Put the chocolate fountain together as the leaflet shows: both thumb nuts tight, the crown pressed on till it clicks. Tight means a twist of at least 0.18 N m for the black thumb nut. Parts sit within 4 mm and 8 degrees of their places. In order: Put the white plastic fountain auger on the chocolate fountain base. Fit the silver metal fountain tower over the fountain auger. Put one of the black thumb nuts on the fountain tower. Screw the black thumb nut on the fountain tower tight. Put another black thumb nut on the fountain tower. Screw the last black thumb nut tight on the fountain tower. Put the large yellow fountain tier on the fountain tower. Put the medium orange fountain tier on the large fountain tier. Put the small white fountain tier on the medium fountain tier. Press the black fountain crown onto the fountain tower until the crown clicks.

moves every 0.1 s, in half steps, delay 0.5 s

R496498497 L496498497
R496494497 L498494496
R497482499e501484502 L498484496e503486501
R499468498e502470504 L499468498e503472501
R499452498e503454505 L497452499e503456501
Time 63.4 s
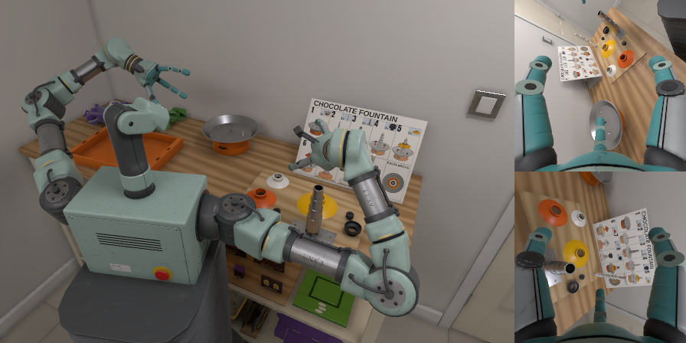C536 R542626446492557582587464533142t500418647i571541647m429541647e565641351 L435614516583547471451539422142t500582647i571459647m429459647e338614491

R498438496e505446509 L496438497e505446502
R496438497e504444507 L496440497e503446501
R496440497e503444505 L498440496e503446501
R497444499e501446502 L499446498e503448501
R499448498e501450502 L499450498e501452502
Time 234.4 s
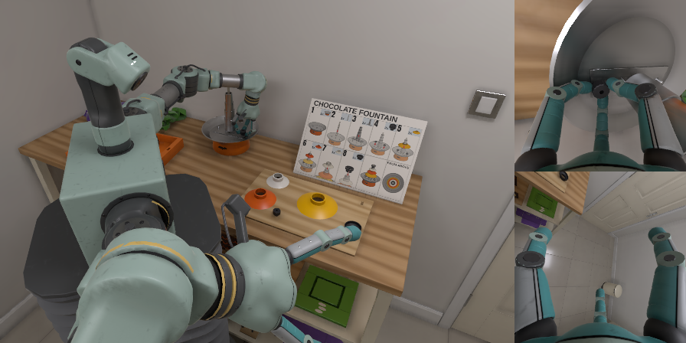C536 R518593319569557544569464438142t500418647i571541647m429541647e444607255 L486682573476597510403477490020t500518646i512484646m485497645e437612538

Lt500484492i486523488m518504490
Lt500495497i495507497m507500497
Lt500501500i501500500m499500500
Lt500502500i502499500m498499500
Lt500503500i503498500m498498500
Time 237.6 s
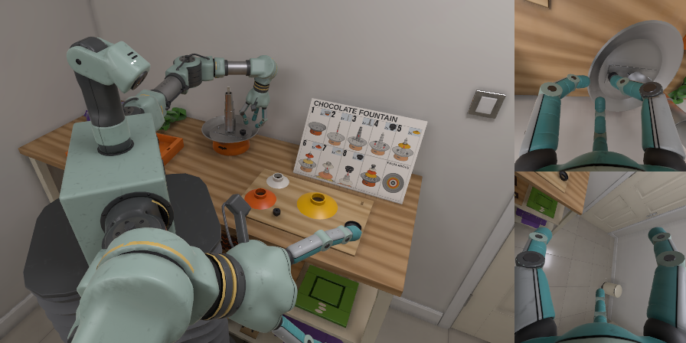C536 R518593319569557544569464438142t500418647i571541647m429541647e444607255 L498664558481598511405485474036t500526647i522487647m478487646e440602537

L519512369490538490500
L519512369490538490500
L518512371490538490500
L518512371490538490500
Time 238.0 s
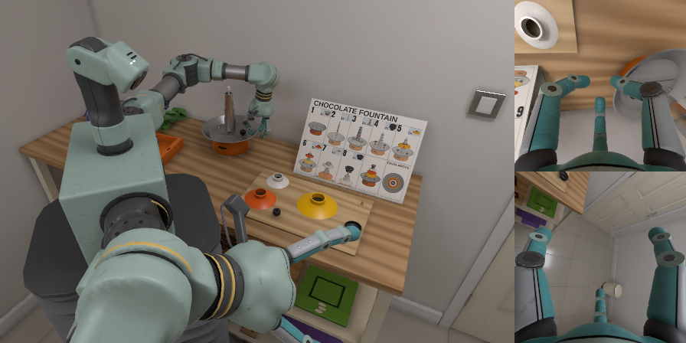C536 R518593319569557544569464438142t500418647i571541647m429541647e444607255 L503665536490599509401490497036t500526647i522487647m478487646e439603537

L518512371490538490500
L518512371490538490500
L518512371490536490500
L518516371490536490500
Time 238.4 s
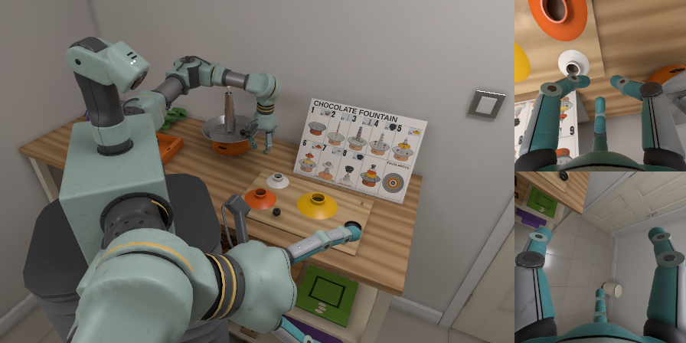C536 R518593319569557544569464438142t500418647i571541647m429541647e444607255 L507667513497600506402496520036t500526647i522487647m478487646e443604536

L519518373490536490500
L518530383490536490500
L516540400492534490500
L512552434493526492500
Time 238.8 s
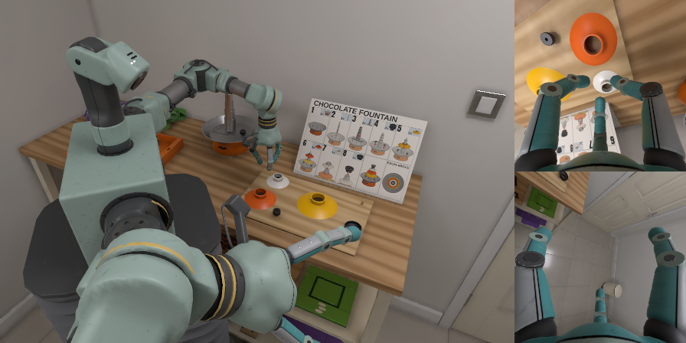C536 R518593319569557544569464438142t500418647i571541647m429541647e444607255 L511670491504600500409503541036t500526647i522487647m478487646e452606533

L507554467495518496500
L501540490
hold
hold
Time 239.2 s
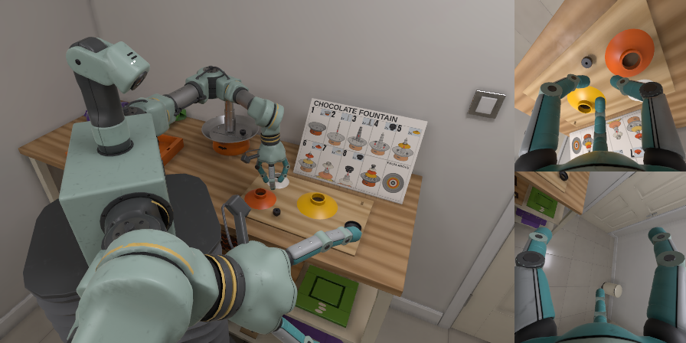C536 R518593319569557544569464438142t500418647i571541647m429541647e444607255 L515675470509599494420511559036t500526647i522487647m478487646e464611527

L496498502499500498500
hold
hold
L500522500t500503500i503499500m497499500
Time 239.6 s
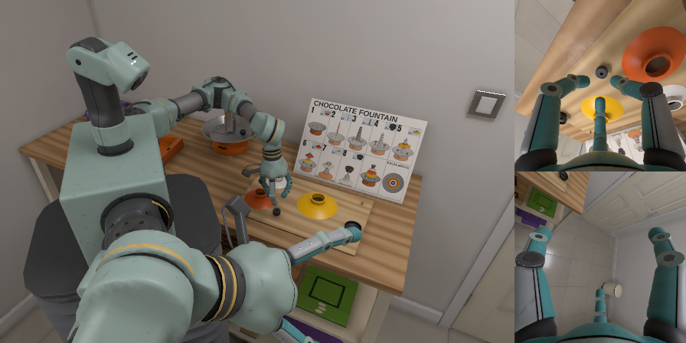C536 R518593319569557544569464438142t500418647i571541647m429541647e444607255 L516682466510599491425513565036t500526647i522487647m478487646e466617525

L504548498
L505566497
L505564497m499499500
L503554496
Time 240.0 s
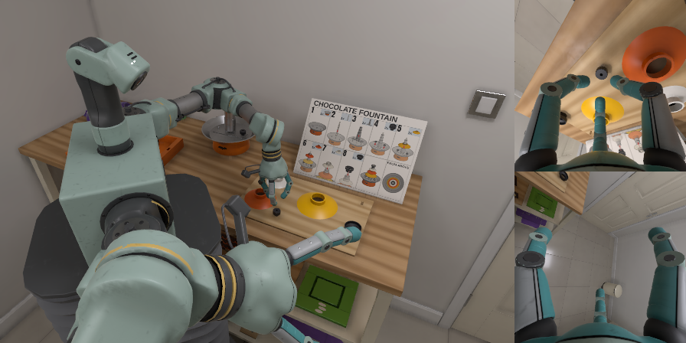C536 R518593319569557544569464438142t500418647i571541647m429541647e444607255 L516682466510599491425514565036t500526647i522487647m478487646e466618526

L501540497
L499524498
hold
hold
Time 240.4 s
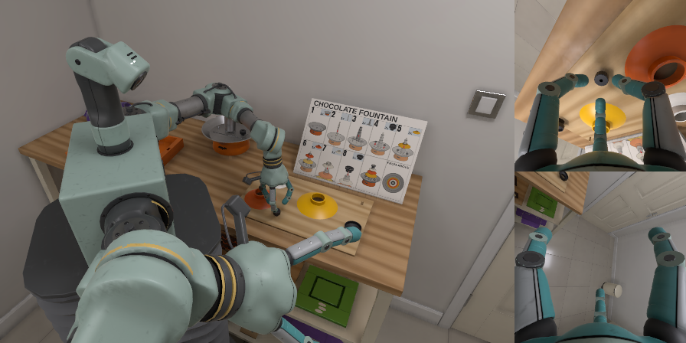C536 R518593319569557544569464438142t500418647i571541647m429541647e444607255 L517692465510599491425514565042t500529647i525486647m475486646e466624524

L498498501
hold
hold
hold
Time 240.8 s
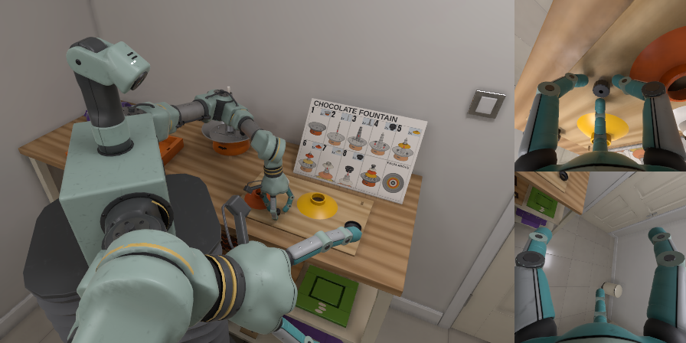C536 R518593319569557544569464438142t500418647i571541647m429541647e444607255 L518697465510599491425514565042t500529647i525486647m475486646e467628523

hold
L497498504
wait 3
Lt500495500i496502500m503502500
Lt500494500m504502500
Lt500494500i496502500m504502500
Lt500494500i496502500m504502500
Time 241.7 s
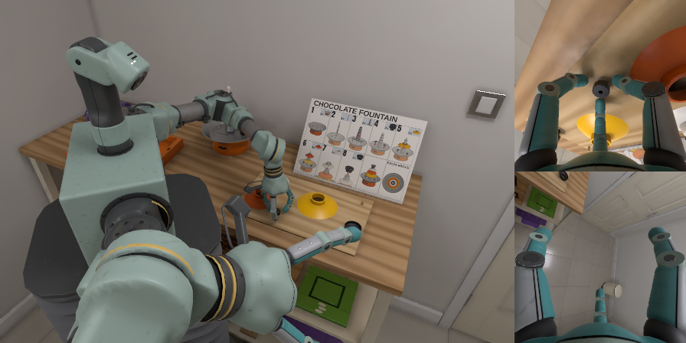C536 R518593319569557544569464438142t500418647i571541647m429541647e444607255 L518697465510599491425514565042t500529647i525486647m475486646e467628523

Lt500494500i496502500m504502500
Lt500494500i496502500m504503500
Lt500494500i496503500m504503500
Lt500494500i496503500m504503500
Lt500497498i496502498m504502498
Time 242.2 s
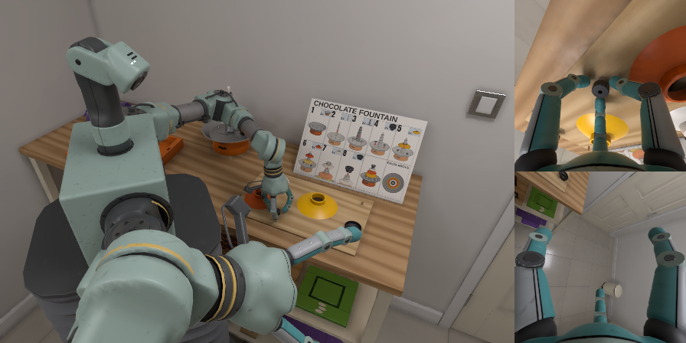C536 R518593319569557544569464438142t500418647i571541647m429541647e444607255 L518697465510599491425514565032t500523647i521488647m479487646e466628523

Lt500493496i491505495m509505495
Lt500489494i486508492m514508492
hold
hold
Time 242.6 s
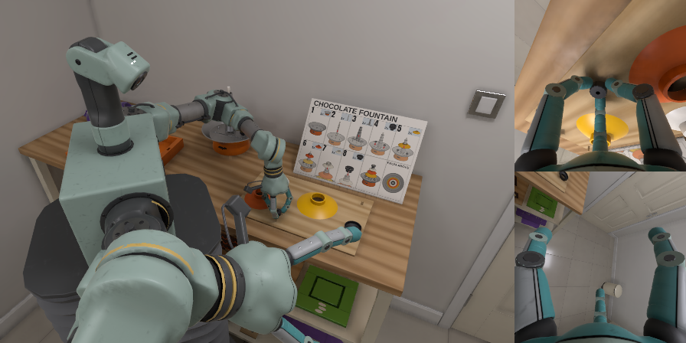C536 R518593319569557544569464438142t500418647i571541647m429541647e444607255 L518697465510599491425514565023t500517648i518489647m482490647e466628523

Lt500490495
hold
hold
hold
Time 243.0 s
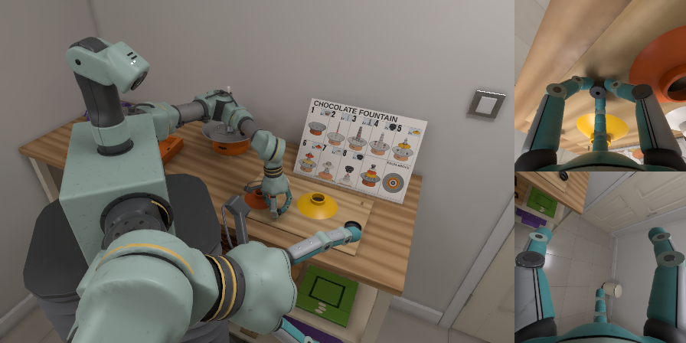C536 R518593319569557544569464438142t500418647i571541647m429541647e444607255 L518697465510599491425514565020t500515647i517490646m483490646e466628523

L498494501
L498482501
L496464502
L492440507
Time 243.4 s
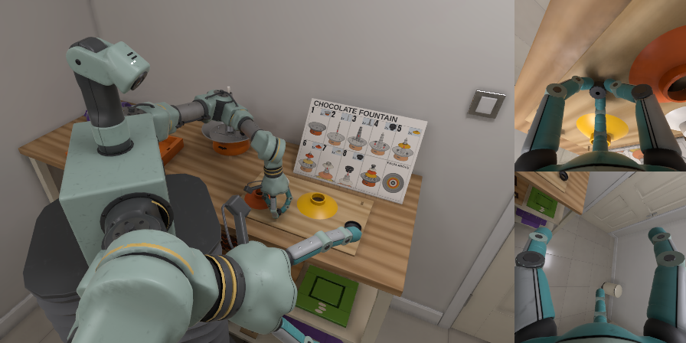C536 R518593319569557544569464438142t500418647i571541647m429541647e444607255 L518697465510599491425514565020t500515646i517490646m483491646e466628523

L485422515500498500500
L462422544500496500500
L438434575500492500500m514506493
L420452599500492500500
L411462608500492500500
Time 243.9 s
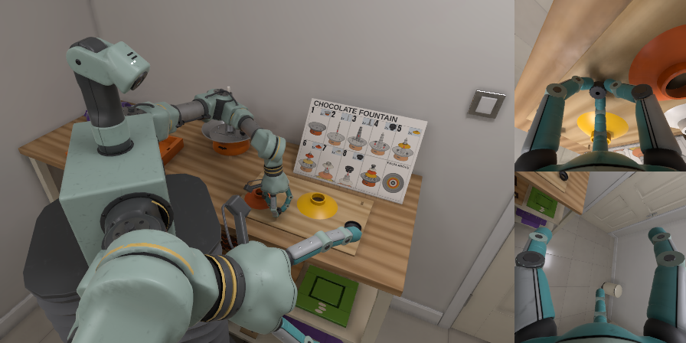C536 R518593319569557544569464438142t500418647i571541647m429541647e444607255 L518694465510599491425514565020t500515646i517490646m483491646e467625524

L409470609500492500500
L409474609500492500500
L411478608501492502500
L412478610501492502500
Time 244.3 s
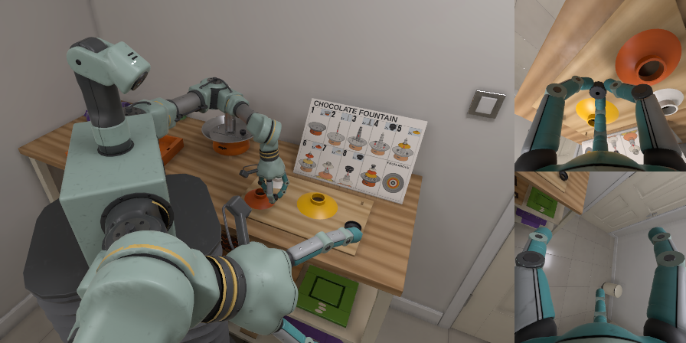C536 R518593318569557544569464438142t500418647i571541647m429541647e444607255 L511682473511599491424514563020t500515646i517490646m483490646e455616532

L412478610501492502500
L410476611500492500500
L409476609500492500500
L409476609500492500500
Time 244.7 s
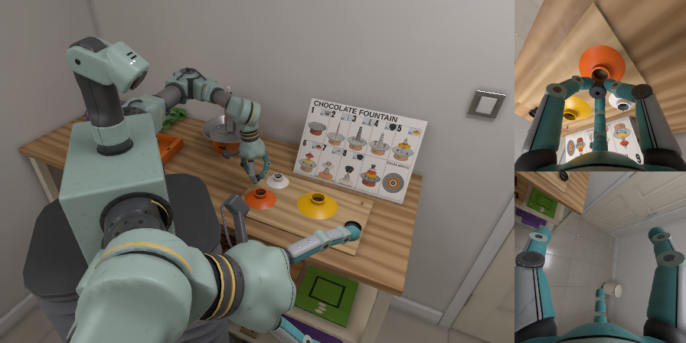C536 R518593319569557544569464438142t500418647i571541647m429541647e444607255 L496677492512599491421515559020t500515646i517490646m483490646e430613539

L409478609500492500500
L410478611500490500500
L409478609501490502500
L412478610501492502500e421498473
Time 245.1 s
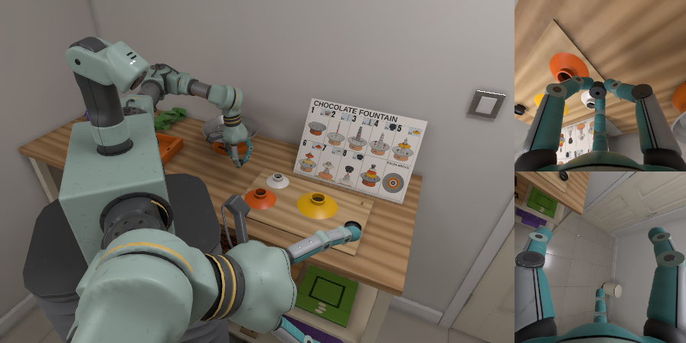C536 R518593319569557544569464438142t500418647i571541647m429541647e444607255 L481674511512599492418514555020t500515646i517490646m483490646e405611539

L415478611501492502500e434500475
L419482615502492499500i485507493m513506494e450504480
L430486621502492499500e473504488
L446496626501492502500
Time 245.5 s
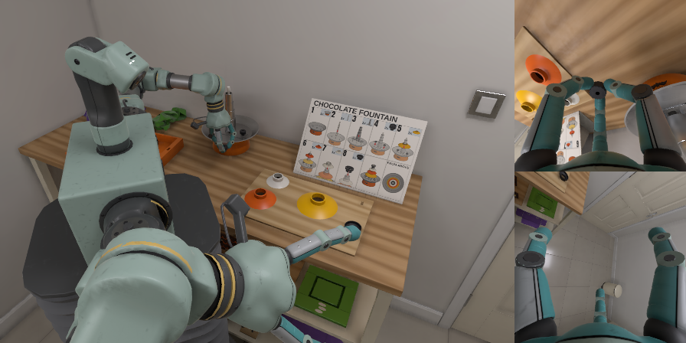C536 R518593319569557544569464438142t500418647i571541647m429541647e444607255 L465670529513599492415515551020t500515646i517490646m483490646e386609535

L481510627501492502500
L516522624501492502500
L546534612502492499500
L561538599503494501500
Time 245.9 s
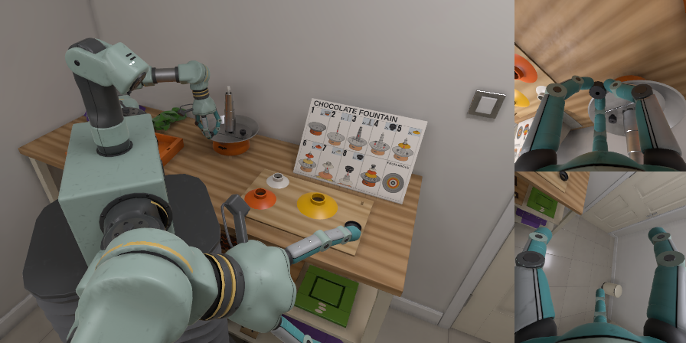C536 R518593319569557544569464438142t500418647i571541647m429541647e444607255 L451667549513599493413515547020t500515646i517490646m483490646e376609531

L559534577
L548524558
L527514533
hold
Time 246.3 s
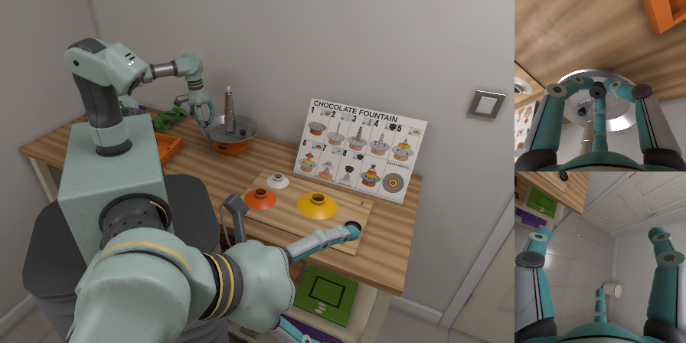C536 R518593319569557544569464438142t500418647i571541647m429541647e444607255 L448669571513599493411515543020t500515646i517490646m483490646e386610535

hold
hold
hold
hold
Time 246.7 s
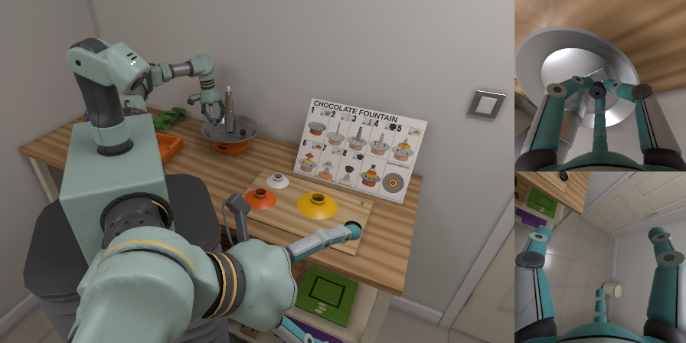C536 R518593319569557544569464438142t500418647i571541647m429541647e444607255 L457675584512599493410514541020t500515646i517490646m483490646e401611539

hold
L502496499
L503496496i485506493
hold
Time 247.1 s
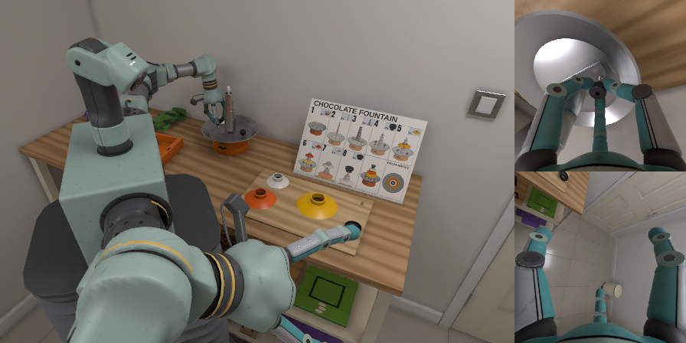C536 R518593319569557544569464438142t500418647i571541647m429541647e444607255 L458675585513599494410514541020t500515646i517490646m483490646e401611539

hold
hold
hold
L495500498500500504500
L494502497499500507500
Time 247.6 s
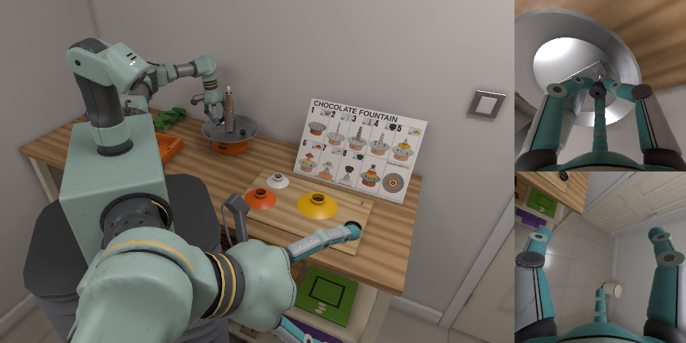C536 R518593319569557544569464438142t500418647i571541647m429541647e444607255 L458675585512599494410514541020t500515646i517490646m483490646e402611539

L494506497499500507500
L496510497498500505500
L496514497
L499514498t500492496m514506493
L499514498
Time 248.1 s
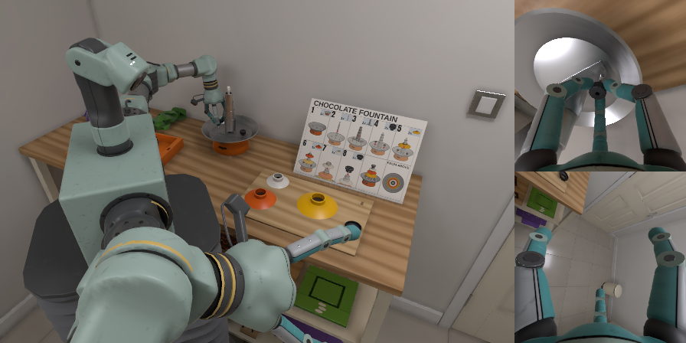C536 R518593319569557544569464438142t500418647i571541647m429541647e444607255 L458676585511599494410512541020t500515646i517490646m483490646e402612539

L499514498
hold
hold
L496498497
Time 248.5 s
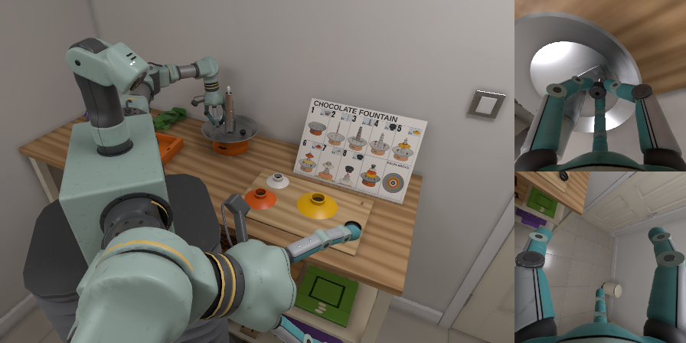C536 R518593319569557544569464438142t500418647i571541647m429541647e444607255 L458678585508599493409510541020t500515646i517489646m483490646e403612539

hold
hold
Lt500494497i489506494m511504495
Lt500498499i496502498m504502498
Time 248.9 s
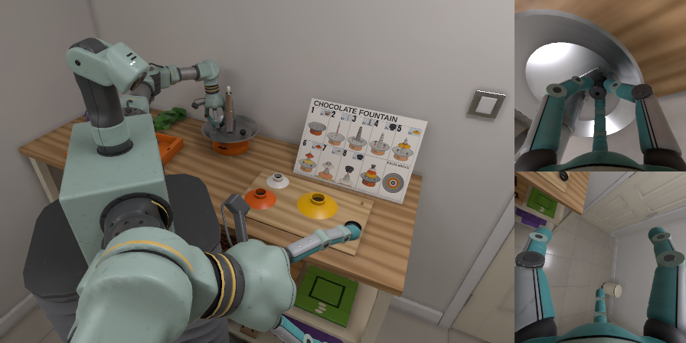C536 R518593319569557544569464438142t500418647i571541647m429541647e444607255 L458680585508599494409510541020t500514646i516489646m483490646e404613539

Lt500501500i501500500m499500500
Lt500502500i502499500m498499500
Lt500503500i503499500m498499500
L499498498t500504500i504498500m497498500
Lt500507500m496498500
Li501500500
L499496498501500497500t500504500m500501500
L499496498497500486500i500501500m502501500
L499494498493498474500
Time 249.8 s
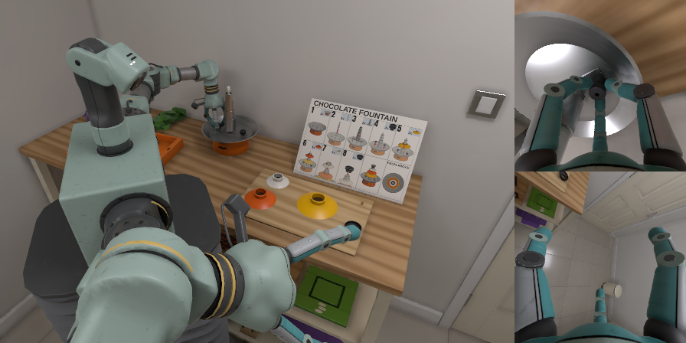C536 R518593319569557544569464438142t500418647i571541647m429541647e444607255 L457680585508599493409510541028t500518646i520488646m479488646e404613539

L499494498490488474500
L499494498489476481500
L499496498489466492500
L499498498490462499500
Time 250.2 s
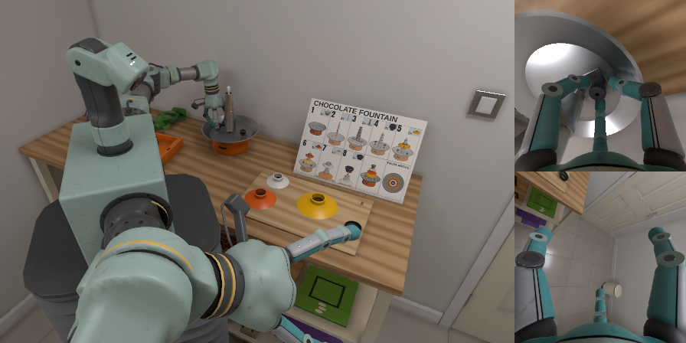C536 R518593319569557544569464438142t500418647i571541647m429541647e444607255 L458680585510599493409512541033t500524646i521487646m478487646e403612539

L499498498490458503500
L499496498489458504500
L499496498489456506500
L499496498489458506500
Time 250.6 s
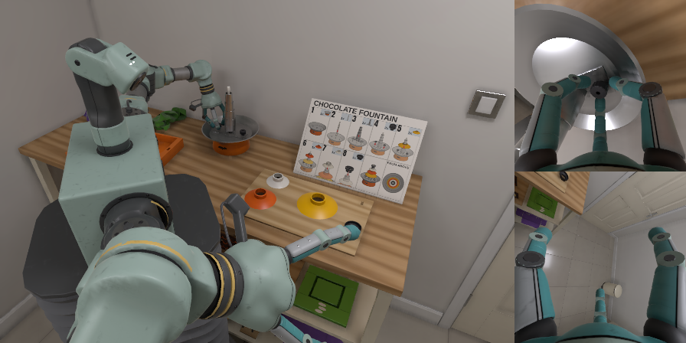C536 R518593319569557544569464438142t500418647i571541647m429541647e444607255 L458680585523597489408525529033t500524646i521488646m479488646e399612538

L499498498491458505500
L499496498490460503500
L499496498492472502500
hold
